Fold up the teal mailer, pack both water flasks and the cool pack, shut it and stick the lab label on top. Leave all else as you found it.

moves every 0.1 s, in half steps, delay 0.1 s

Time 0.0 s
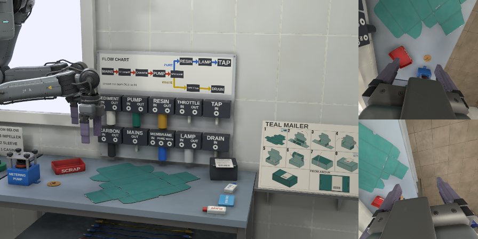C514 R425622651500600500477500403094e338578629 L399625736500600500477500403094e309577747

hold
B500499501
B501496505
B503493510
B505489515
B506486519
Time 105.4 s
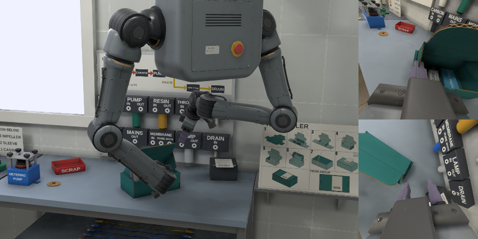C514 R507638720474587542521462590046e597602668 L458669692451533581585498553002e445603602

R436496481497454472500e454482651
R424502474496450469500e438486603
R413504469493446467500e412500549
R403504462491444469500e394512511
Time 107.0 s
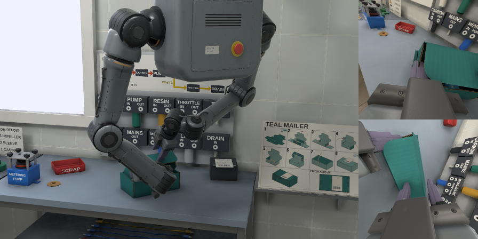C514 R483652703469578554460438567045e568589713 L458669692451533581585498553002e445603602

hold
hold
L500500500501502498538
hold
L501500498500500500500
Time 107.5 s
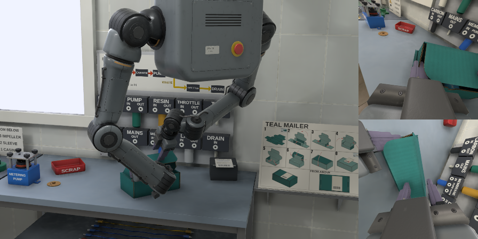C514 R483652703469578554460438568045e569589713 L458669692451533581585498552002e445603602

hold
hold
hold
hold
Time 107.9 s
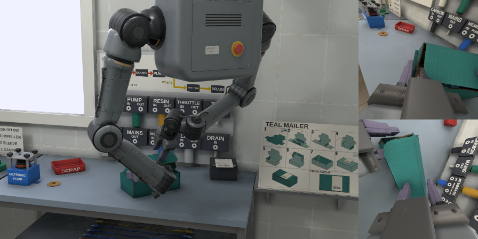C514 R483652703469578554460438568045e569589713 L458669692451533581585498552040e445603602

hold
R500498500 L503496492
R502494497502502501500 L508490472e500500469
R503490492503502502500 L502486452e496498446
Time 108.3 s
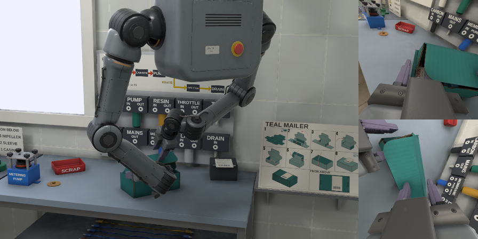C514 R484651703469578554460438567045e566588714 L459668689451533581585498552040e445603599

R503490492505500503500e451466533 L479486439e483492430
R502492497e461470528 L454488445494504501500e460482425
Re480484513 L435490464483512504500e433468430
R500500500 L433488493469520509500e414456453
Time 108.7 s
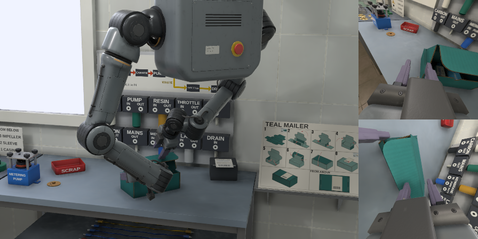C514 R484650702468576556461435566045e559582719 L450666678454537581587502549040e436600583

L450488527453528511500
L465488551446532511500
L468486555443534511500
L471488550445534512500
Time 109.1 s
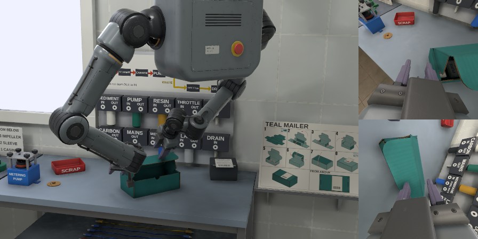C514 R484650702468577556461436566045e560582719 L441663687467563570594524523040e417589585

L475490543453530511500
L480490539459528509500
L484494540461530506500e504506519
L492498547463536503500e539534520
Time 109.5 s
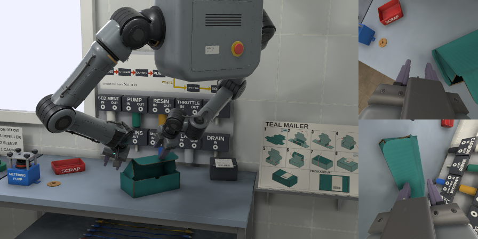C514 R484650702468577556461436566045e560582719 L436661697475581553594534492040e411585591

L501506548465540499500e562550537
L514512556468546494500e569548567
L528520568470556491500e557530605
L537522576474562486500
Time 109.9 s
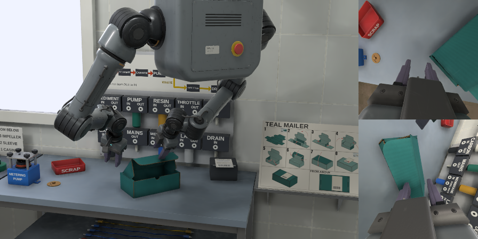C514 R484650702468577556461436566045e560582719 L438663709494593537584525452040e424594606

L538520574475560484500
L536518563476554485500
L531516553480546487500
L526516545483540489500
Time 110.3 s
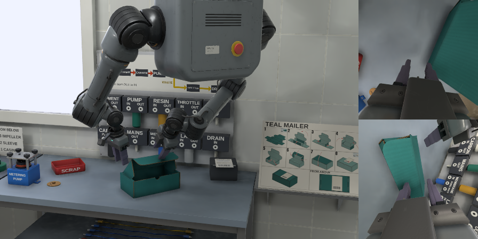C514 R484650702468577556461436566045e560582719 L446667724517597519559506420040e430587636

L544528539491524492500
L567544533498508492500
L577554520503500492500
L570548516504498493500
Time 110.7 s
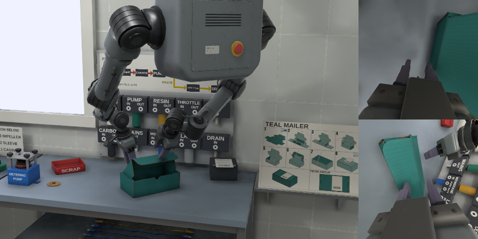C514 R484650702468577556461436566045e560582719 L459675732525596514550500413040e440582651

L548532499
R500502500502500501500 L527514484
R499516502503500502500 L507506481
R495530508505500503500e514516485 L503504488
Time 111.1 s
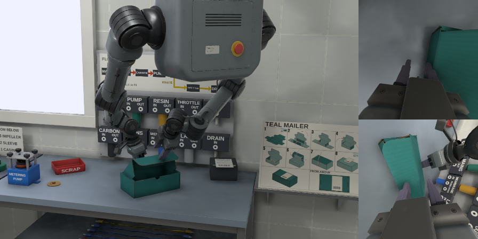C514 R484651702467576556462435565046e559583718 L466679731526595516550500413039e443584650

R493538515e529526476
R491536518503500502500e537530471
R492536516e534528469
R496536514e524522473
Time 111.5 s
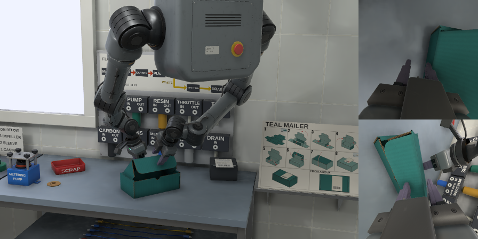C514 R482658704466574558463433564046e567589713 L466679731526595515550500413039e443584650

R498538506e515518476
R503538499e508516477
R504540493
R504540493
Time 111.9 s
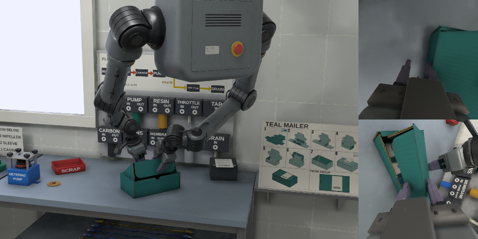C514 R483667704466574558463433564047e569592708 L466679730526595515550500414039e443585650

R503528495
hold
hold
hold
R510492485
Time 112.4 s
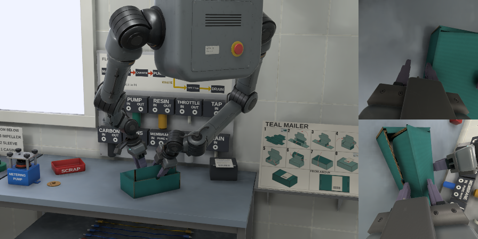C514 R483669704466574558463432564046e569594706 L466679731526595515550500414039e443585649

R523482472499500502500
R547478482495498508500
R568478508491498518500 L501498498
R583480529491496525500e611458542 L502462497
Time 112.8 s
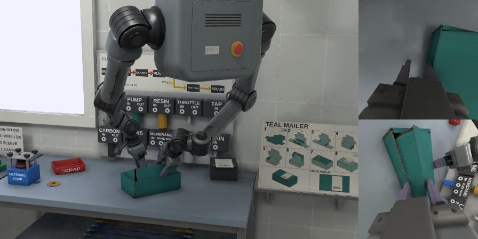C514 R490666701462574556465432565046e577590711 L466679730526595515550500414040e443585649

R585482535489496529500e621444541 L505424489500500504500
R585484537491498530500e614440529 L514426459494500513500
R591486536496502526500e595448515 L534450424488500519500
R597490526506512516500e569482484 L545464406484500521500
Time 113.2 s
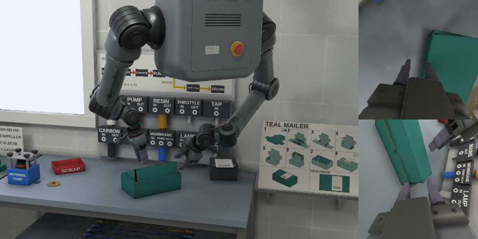C514 R509662709446568551478431569046e601578717 L469666724520597513550501414040e440590640

R596494520519524507500e552520448 L540470414487500520500e509514482
R578498511523528501500e532540430 L522490443491500514500e494498498
R556500505522526495500e514546429 L506514471495500508500e491494504
R542502501521524492500e522548410 L503524488
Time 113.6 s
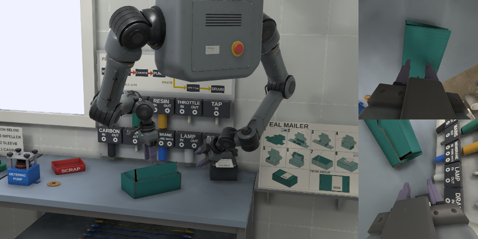C514 R528660712453558566492422563046e609584705 L476662708508600505550501414040e440592637

R540502500521524492500e537544381 L506524490496500502500
R549502498521526492500e539538359 L506526490
R553502498523528491500e527532349 L504528493
R556502497525530490500e506526348 L502528497
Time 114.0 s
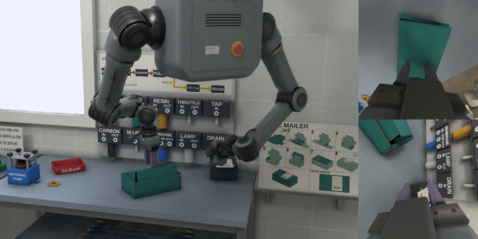C514 R537660712469548582498414550046e617592677 L477667707506600503550500414040e441592637

R563500497528534489500e483522343 L501530498
R576498496535542486500e452520328 L501534498
R575500490530540486500e440514356 L501536498
R544504490515522491500e460506425 L499536497503500502500
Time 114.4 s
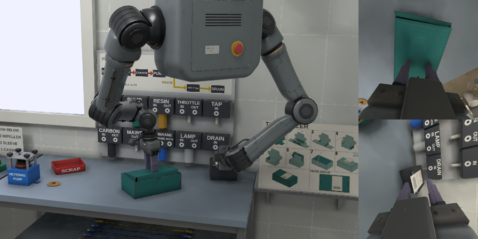C514 R552660712497529596501404529046e609595644 L477670706507600502550498413042e442592638

R515502498 L493520496
L475486494505500503500
L445462494504500505500
L411456498503500507500e441476496
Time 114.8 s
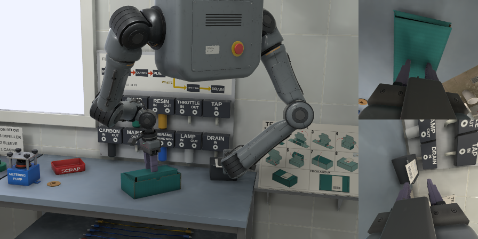C514 R556660711503525597500403525046e608596641 L474668706506600501550498413040e439591637

L397464499500500507500e414452509
L393468497497500508500e407438512
L413476495497500505500e431448508
L457488497e467474503
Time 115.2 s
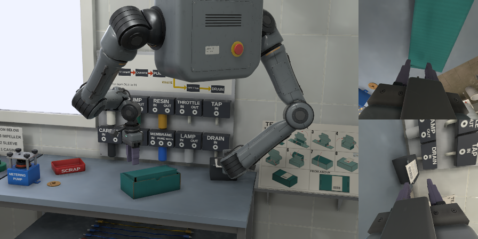C514 R555660711503526597501403526046e608596641 L452660705500600500550500413040e421580639

Le492494502
hold
hold
R500530526514500500481e457514489 L499500502500500500460
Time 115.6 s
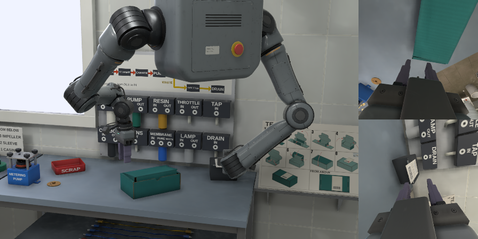C514 R555660711503526597500403526046e608596641 L449659704500600500550500413040e420580639

R500560552526500500500e407532486
R497560557523500501500e397532494
R500544552514500500500e414522505
R506528546507500500500e446514511
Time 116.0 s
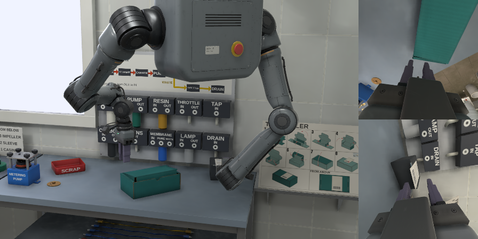C514 R555671722503510599501401510040e588602640 L449659705500600500550500413013e420579639

R504514543e477508509
R502504527e495504504
hold
R500500500
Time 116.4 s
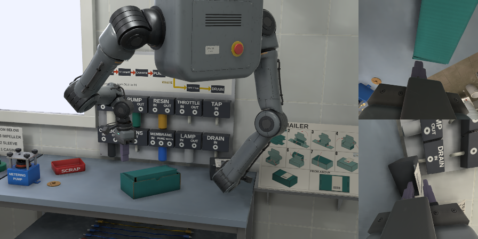C514 R556673729503508600501400508027e585603642 L449659705500600500550500413000e420579639

hold
L503500499
L527506487e499498502
L560514472e496494507
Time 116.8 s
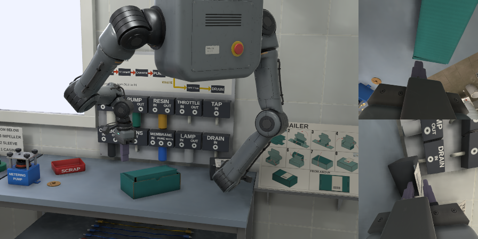C514 R556673729503508600501400508027e585603642 L450660704500600500550500413000e420579639

L577518464e499490513
L578518462e503486518
L567520469e505486522
L552526474500500500500e510494518
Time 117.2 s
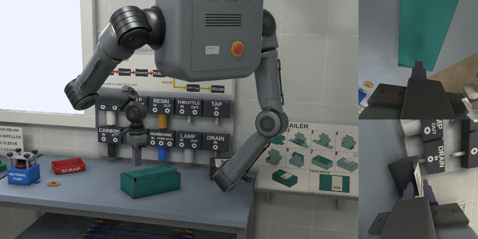C514 R556673729503508600501400508027e585603642 L466663697500600500550500413000e421577643

L531526484e512504507
L513524494
L501524498
L500522500
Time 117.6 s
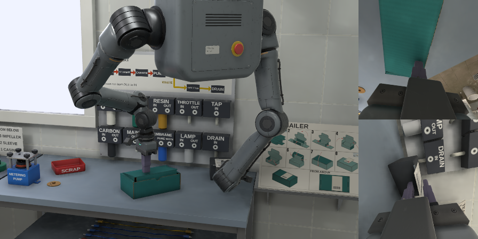C514 R556673729503508600501400508027e585603642 L472669694500600500550500413000e423578643

L500516500
hold
hold
R491494459498496499500e504492467 L493492500503500499540
